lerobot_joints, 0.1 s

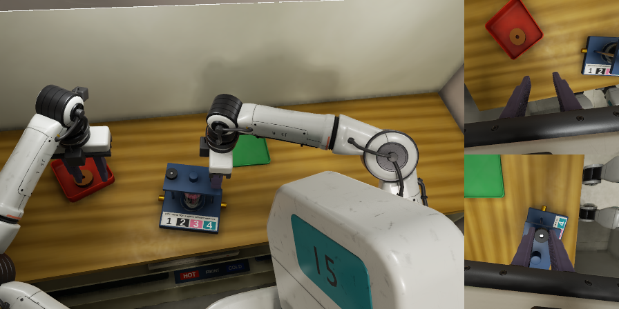R joints 123 -4 -115 70 -49 80 163, 463 54 172, 0 0 -100, -98 18 0, 27. L joints 106 54 -88 84 -82 106 -153, 495 345 198, 0 0 -100, -8 -100 0, 45. Torso joints 338. Camera 43 187 990, 50 -19 -85, -19 -98 11
{"right_j1.pos": 123.1, "right_j2.pos": -3.9, "right_j3.pos": -115.2, "right_j4.pos": 70.3, "right_j5.pos": -49.1, "right_j6.pos": 79.6, "right_j7.pos": 163.1, "right_grip.pos": 21, "left_j1.pos": 106.3, "left_j2.pos": 54.0, "left_j3.pos": -87.6, "left_j4.pos": 84.4, "left_j5.pos": -81.8, "left_j6.pos": 106.3, "left_j7.pos": -152.5, "left_grip.pos": 35, "t1.pos": 337.7}

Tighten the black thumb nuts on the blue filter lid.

{"right_j1.pos": 122.9, "right_j2.pos": -4.2, "right_j3.pos": -115.2, "right_j4.pos": 70.0, "right_j5.pos": -49.2, "right_j6.pos": 79.9, "right_j7.pos": 162.7, "right_grip.pos": 33, "left_j1.pos": 106.4, "left_j2.pos": 54.0, "left_j3.pos": -87.6, "left_j4.pos": 84.4, "left_j5.pos": -81.8, "left_j6.pos": 106.3, "left_j7.pos": -152.5, "left_grip.pos": 35, "t1.pos": 337.7}
